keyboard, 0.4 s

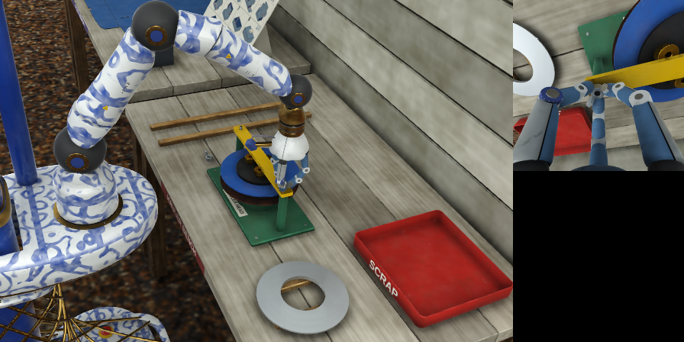R 123 898 1138, 0 100 0, 36 0 93, 13, tips 0 -16 146, 10 9 147, -12 7 146. Base. Camera 1063, 4 61 79, 100 -6 0

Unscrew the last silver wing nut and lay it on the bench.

> r2 s1 q50 x13
